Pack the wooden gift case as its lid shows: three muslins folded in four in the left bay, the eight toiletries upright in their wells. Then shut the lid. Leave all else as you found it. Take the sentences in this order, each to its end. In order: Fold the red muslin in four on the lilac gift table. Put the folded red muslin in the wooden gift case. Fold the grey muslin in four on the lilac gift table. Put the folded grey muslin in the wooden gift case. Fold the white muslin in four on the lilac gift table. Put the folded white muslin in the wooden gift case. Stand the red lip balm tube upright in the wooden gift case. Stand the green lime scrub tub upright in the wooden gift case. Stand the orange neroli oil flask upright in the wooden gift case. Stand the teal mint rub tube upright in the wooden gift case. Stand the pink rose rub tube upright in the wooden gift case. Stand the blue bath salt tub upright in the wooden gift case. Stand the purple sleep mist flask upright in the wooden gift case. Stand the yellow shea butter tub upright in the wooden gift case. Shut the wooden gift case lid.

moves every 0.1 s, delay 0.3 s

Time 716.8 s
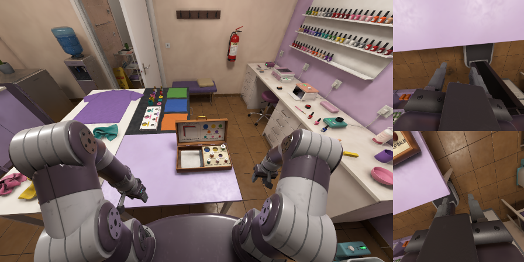C544 R582675331500600500599500487045e561561300 L429670308500600501598500479056e435547291

B501493500
B502486500
R503500498 B501477500
B501469500
B501462500
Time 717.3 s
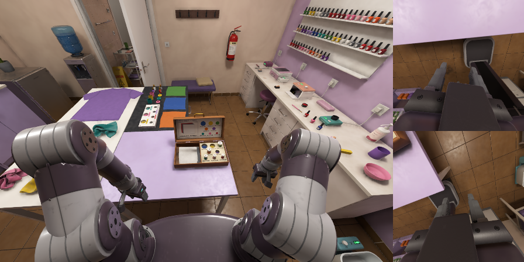C545 R584675330501600500599499487045e564561295 L430671306501600500598499478056e438547286

B502456500
B503450500
B503445501
B503440501
B503436500
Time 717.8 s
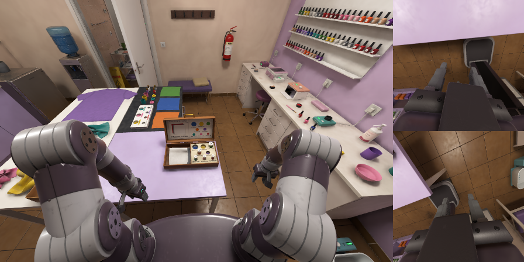C545 R583675330500600500599500487045e561561296 L430671307501600500598499478056e435547287

B503433500
B503431500
B503430500
B503430500
B503431501
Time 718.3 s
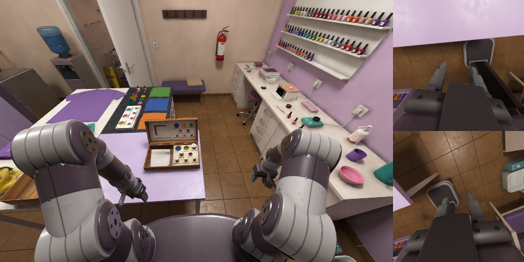C545 R583676330500600500599500487045e564561296 L429671307500600500598500479056e437547287

B503432501
B503435500
B503438500
B503442500
B502447500
